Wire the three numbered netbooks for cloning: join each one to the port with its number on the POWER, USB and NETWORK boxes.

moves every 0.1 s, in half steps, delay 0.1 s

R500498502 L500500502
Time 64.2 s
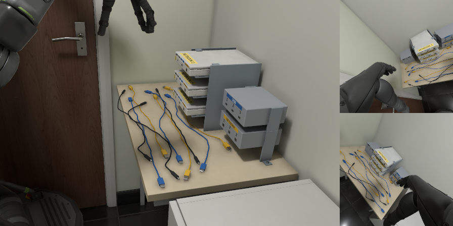C527 R473542441500600500583500556096t515488623i521606624m504606625r487607622l472604602e418544381 L431517530500600500417500444096t515512623i521394624m504394625r487393622l472396602e342446552

B499497498
B498490492
L500498500 B495480484
B493470476
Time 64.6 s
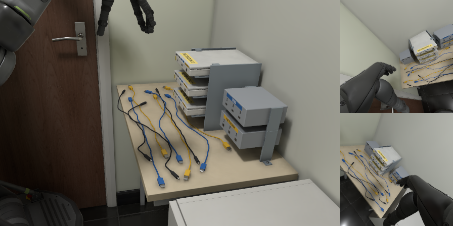C527 R473541436500600500584500554096t515488623i521606624m504606625r487607622l472604602e417544375 L433517526500600500416500446096t515512623i521394624m504394625r487393622l472396602e345446548

L502498492 B490462470
B489456465
B487451461
B487449459
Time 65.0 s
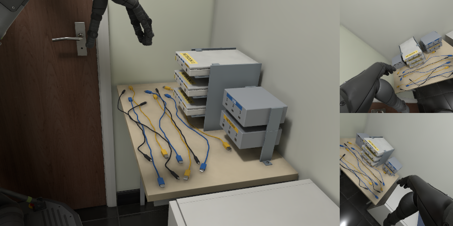C527 R473542404500600500589500545096t515488623i521606624m504606625r487607622l472604602e410544351 L442517498500600500411500455096t515512623i521394624m504394625r487393622l472396602e356446530

R496496506 B486448458
B487451460
B488455463
B490460468
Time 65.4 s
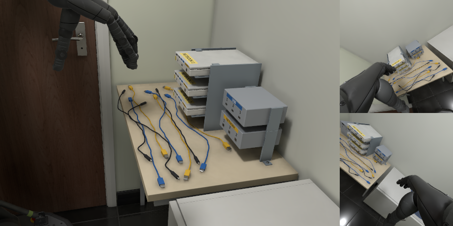C527 R468542368500600500594500534096t515488623i521606624m504606625r487607622l472604602e399544324 L448517465500600500406500466096t515512623i521394624m504394625r487393622l472396602e367446508

B492468474
B495476481
B497486489
hold
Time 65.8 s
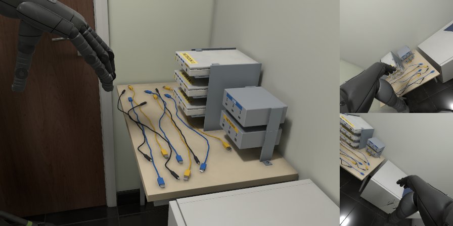C527 R463542351500600501596500528096t515488623i521606624m504606625r487607622l472604602e393543310 L450517448500600501404500472096t515512623i521394624m504394625r487393622l472396602e371446497

hold
hold
hold
hold
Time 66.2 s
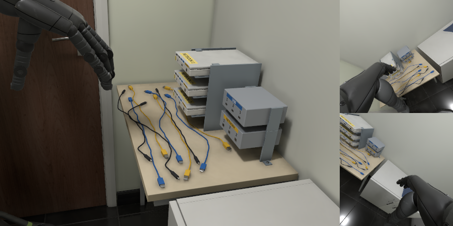C527 R463541353500600500596500528096t515488623i521606624m504606625r487607622l472604602e393544310 L450517450500600500404500472096t515512623i521394624m504394625r487393622l472396602e371446497

hold
hold
hold
hold
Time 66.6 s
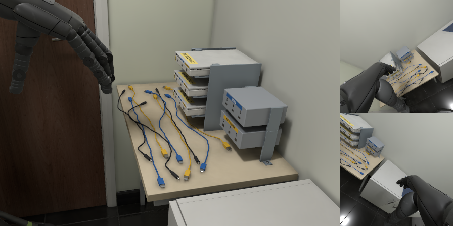C527 R464542351500600500596500528096t515488623i521606624m504606625r487607622l472604602e393544310 L450517449500600500404500472096t515512623i521394624m504394625r487393622l472396602e371446496

E506497
R500498502 L500500502 E527487
E559472
E590458
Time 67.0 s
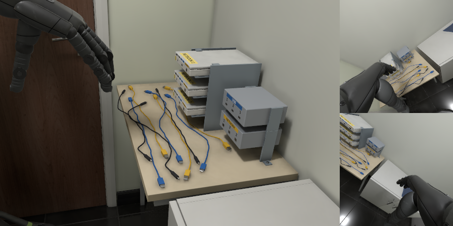C527 R463542351500600500596500528096t515488623i521606624m504606625r487607622l472604602e393544310 L450517449500600500404500472096t515512623i521394624m504394625r487393622l472396602e371446496

E609449
E607449
E587459
hold
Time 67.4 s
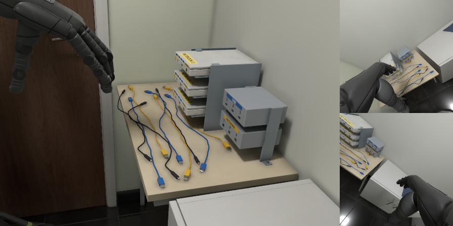C527 R463542351500600500596500528096t515488623i521606624m504606625r487607622l472604602e393544310 L450517449500600500404500472096t515512623i521394624m504394625r487393622l472396602e371446496

hold
hold
hold
hold
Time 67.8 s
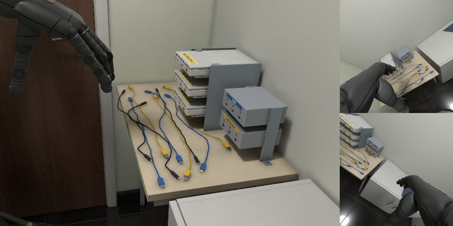C527 R463542351500600500596500528096t515488623i521606624m504606625r487607622l472604602e393544310 L450517449500600500404500472096t515512623i521394624m504394625r487393622l472396602e371446496

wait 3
Li499500500m500510500r500504501
Li497500500m500534493r500524499l501512505
Li495500500m501555471r501558481l505543504
Li495500500m502550457r502560455l507563481
Lm502528461r502539451l505551456
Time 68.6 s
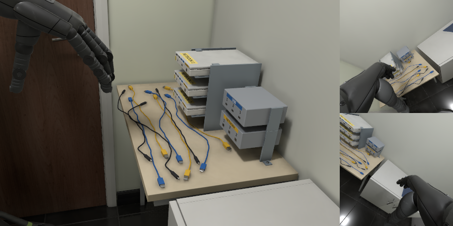C527 R463542351500600500596500528096t515488623i521606624m504606625r487607622l472604602e393544310 L450517449500600500404500472080t515512623i517395624m505440609r487436614l475424609e371446496

Lr502512466l503524457
Lm501503491
Lm500500494r501500497l500499491
Lm500500496r500500498l500499497
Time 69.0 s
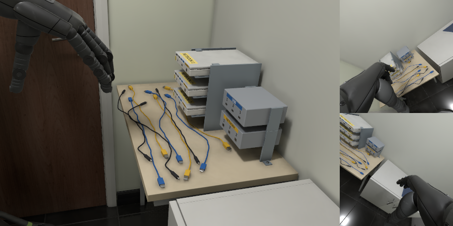C527 R463542351500600500596500528096t515488623i521606624m504606625r487607622l472604602e393544310 L450517449500600500404500472072t515512623i515395624m506457578r490460570l479462563e371446496

Lr500499496l500499497
hold
Ri499500500m500493500r500499500 Lr500500498
Ri497500500m500467494r500480501l501492504 Lr500500499
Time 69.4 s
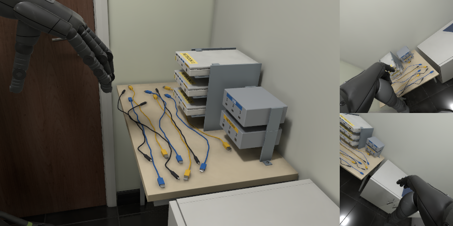C527 R463542351500600500596500528096t515488623i521606624m504606625r487607622l472604602e393544310 L450517449500600500404500472072t515512623i515395624m506457574r490460567l478461560e371446496

Ri495500500m501444473r501448487l503463506
Ri495500500m502448456r502437457l507439486
Rm501471460r502457447l507445457
Rr502485459l505472453
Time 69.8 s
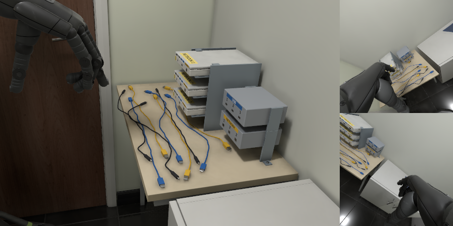C527 R463542351500600500596500528073t515488623i516605624m505547592r489545596l475553601e393544310 L450517449500600500404500472072t515512623i515395624m506457574r490460566l478461559e371446496

Rm501498492r501498486
Rm501499494r500500498l500500493
Rr500500498l500500498
Rm500500497r500500498l500500498
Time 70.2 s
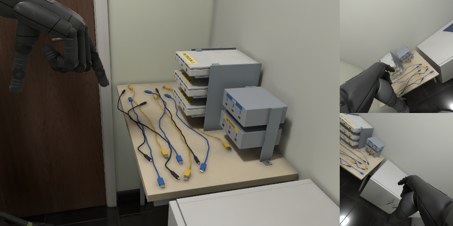C527 R463542351500600500596500528072t515488623i515605624m506543576r490540570l479538562e393544310 L450517449500600500404500472072t515512623i515395624m506457574r490460566l478461559e371446496

Rr500500498l500500498
Rr500500498l500501499
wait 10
R503504510501498498500 L505506513502500501500t500498501i500506502e514506508
R508514518502496494500 L510518528504500502500t500493502i500513502e529512525
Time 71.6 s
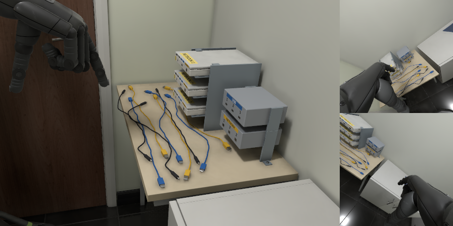C527 R463542351500600500596500528072t515488623i515605624m506543574r490540566l478539560e393544310 L450517449500600500404500472072t515512623i515395624m506457574r490460566l478461559e372446497

R513530536504490491500 L521540554509498504500t500488501i500516501e549522544
R522542552506486485500 L532558576514496503500t500487501i500512500e564534559
R525552565508482482500 L538574591516496504500t500490500i500509500e578550573
R526558567508480480500 L540580598517496505500i500511500e582566584
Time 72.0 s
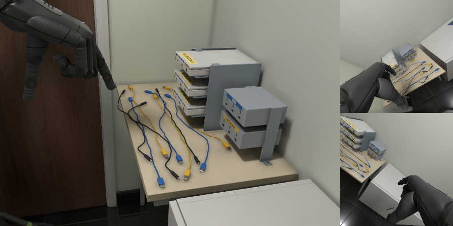C527 R467548359508600504593491535072t515488623i515605624m506543574r490540566l478539560e390549311 L454526460498600507405500470052t515501625i515412625m506457574r490460566l478461559e384453509

R526560567508480480500 L540580603518496503500i500512500e581580587
R526560567508480480500 L540582603518496503500t500498498i500511500e572588582
R526558567508480480500 L541580601518496503500t500493499i500512500e554574559
R525558566509480478500 L539582600520496504500t500490500i500506500
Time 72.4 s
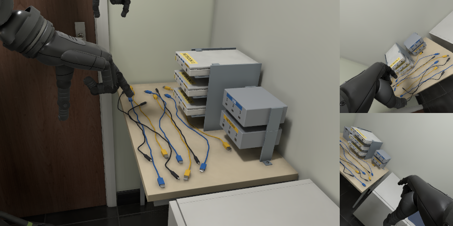C527 R473561372520597511585477547072t515488623i515605624m506543574r490540566l478539560e388555313 L462542481495598519405501468039t515495625i515425626m506457574r490460566l478461559e398469525

R525558565509480478500 L539580600520496504500t500489500i500506500
R525558565509480478500 L538578598518496503500t500489500i500504500e530554527
R526560567508480480500 L539580600518496503500t500489500e533580546
R526558567508480480500 L538580602518496503500t500489500e531590550
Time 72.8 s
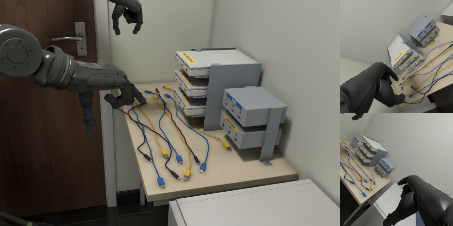C527 R478573386532593520573462557072t515488623i515605624m506543574r490540566l478539560e388559315 L470558501491594532406503465022t515482625i515433626m506457574r490460566l478461559e404480532

R526560567508480480500 L539582605520496504500t501493499i501509498m500500499r500500499e527594546
R526560567509480478500 L540580603520496504500t500499500i499500500m500499500r499500500e522596541
R527560565511480479500e524542531 L537580600518496503500t500499500i500501500m500499500r499500500e519596534
R527560565509480478500e530538532 L537580600518496503500t499499500i499496500m500500501r500500501e513590525
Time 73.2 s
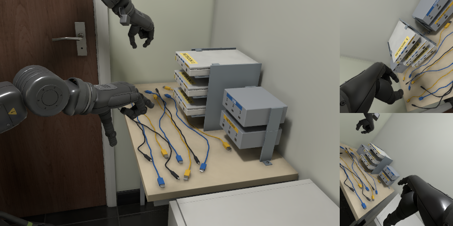C527 R484585400541586531559450564072t515488623i515605624m506543574r490540566l478539560e393566320 L478575522486589543407504463013t515474624i515437625m506456574r490460566l478461559e409500541

R527560565508480480500e538528529 L537582600518498503500i500498500e512594518
R525558565508480480500e544520529 L538580598518498503500e512588507
R528556559508482480500e533542546 L537576595518496503500e514580497
R527556556508482482500e507584577 L534570590516496502500e513580490
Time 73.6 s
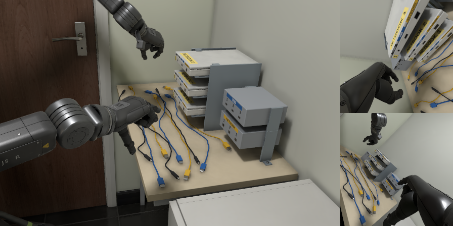C527 R490597413547578542542439567072t515488623i515605624m506543574r490540566l478539560e400573327 L486591542482582554408506461013t515473624i515434625m506456575r490460566l478461560e411517542

R524554557508482482500e494604604 L535570588516498502500
R521552560508482480500 L534572590516498502500
R520546556506484481500 L533564583516498502500
R518542546504486484500 L529554566513498501500e514580456
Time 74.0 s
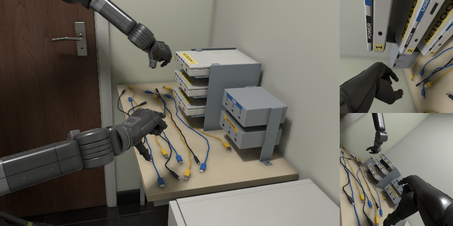C527 R495608425550569552525430567072t515488623i515605624m506543574r490540566l478539560e400591348 L493606561478575562409507459013t515473624i515434625m506456575r490460567l478461560e414533537

R511526531503490488500 L520536545509500499500e508564464
R505516519503494493500 L511520526505500498500
R501504507 L506504511
R499502502499498497500 L504500502
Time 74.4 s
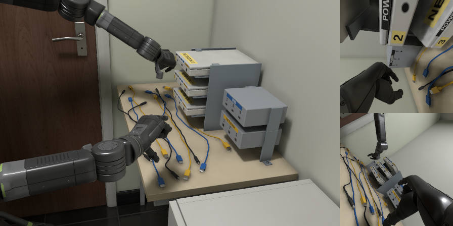C527 R498613431551564557516427567072t515488623i515605624m506543574r490540566l478539560e401595357 L496613570477571566409509459013t515473624i515434625m506456575r490460567l478461560e415542532

hold
hold
L498498499500500500500
hold
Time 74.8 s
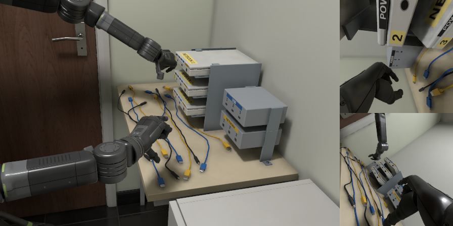C527 R498613431551564557515428567072t515488623i515605624m506543574r490540566l478539560e401595357 L497613570477571567409509459013t515473624i515434625m506456575r490460567l478461560e416543531

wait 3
R496496500 L497496501
L496494500
hold
hold
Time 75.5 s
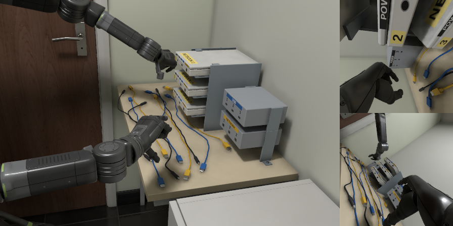C527 R498613431551564557515428567072t515488623i515605624m506543574r490540566l478539560e401595357 L496613570477571567409509459013t515473624i515434625m506456575r490460567l478461560e415542532

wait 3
L498498499
Le495512502
Le491522507
Le486530507
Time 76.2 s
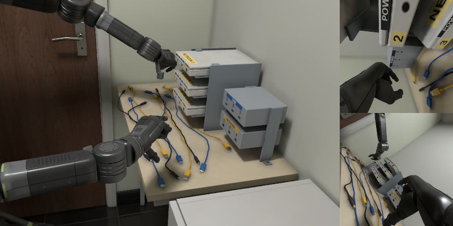C527 R498613431551564557515428567072t515488623i515605624m506543574r490540566l478539560e401595357 L497613570477571566409509459013t515473624i515434625m506456575r490460567l478461560e415544532

Le487530505
Le488530502
Le489532500
Le488530497
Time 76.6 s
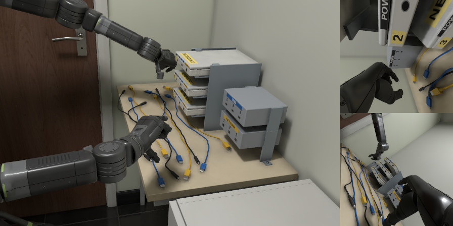C527 R498613431551564557515428567072t515488623i515605624m506543574r490540566l478539560e401595357 L497613570477571566409509459013t515473624i515434625m506456575r490460567l478461560e412550533

Le489530495
Le490530494
Le491532490
Le492530488
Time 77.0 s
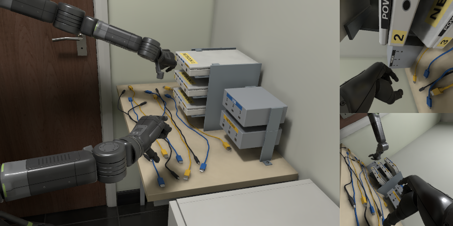C527 R498613431551564557515428567072t515488623i515605624m506543574r490540566l478539560e401595357 L497613570477571566409509459013t515473624i515434625m506456575r490460567l478461560e410556532

Le493528486
Le493528484
Le495528481
Le496526479
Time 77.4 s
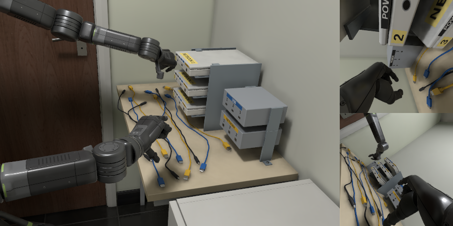C527 R498613431551564557515428567072t515488623i515605624m506543574r490540566l478539560e401595357 L497613570477571566409509459013t515473624i515434625m506456575r490460567l478461560e408562529

Le497524477
Le497522475
Le498522473
Le500520474
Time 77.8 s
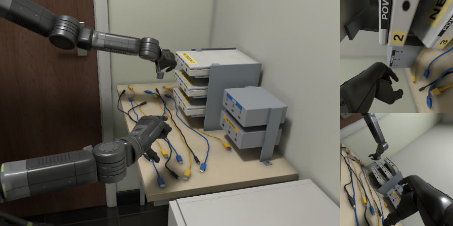C527 R498613431551564557515428567072t515488623i515605624m506543574r490540566l478539560e401595357 L497613570477571566409509459013t515473624i515434625m506456575r490460567l478461560e408567525

Le501518472
Le501514470
Le502512468
hold
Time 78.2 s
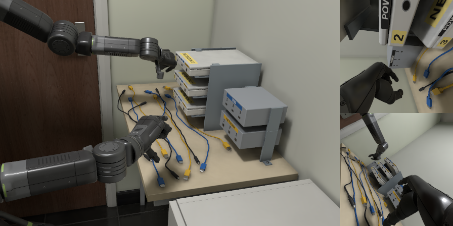C527 R498613431551564557515428567072t515488623i515605624m506543574r490540566l478539560e401595357 L497613570477571566409509459013t515473624i515434625m506456575r490460567l478461560e408570519

Le502504484
hold
hold
hold
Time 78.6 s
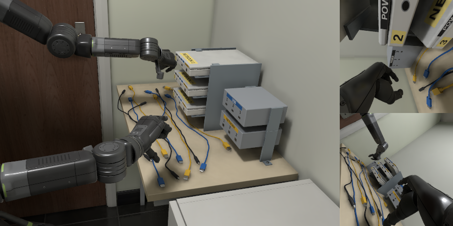C527 R498613431551564557515428567072t515488623i515605624m506543574r490540566l478539560e401595357 L497613570477571567409509459013t515473624i515434625m506456575r490460567l478461560e408570517

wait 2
R497496501
hold
Re502504494 L497496501e499506502
Le499512502
R498496499e505510489 Le499518502
Re505512489 Le499522502
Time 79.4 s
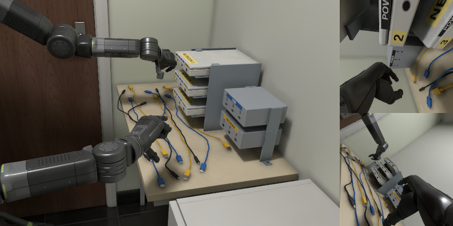C527 R498613431551564557515428567072t515488623i515605624m506543574r490540566l478539560e401596355 L497613570477571567409509459013t515473624i515434625m506456575r490460567l478461560e408573518

Re505516487 Le498526504
Re508518486 L497496501e500530504
Re509520482 Le500532504
Re510522480 Le500536504
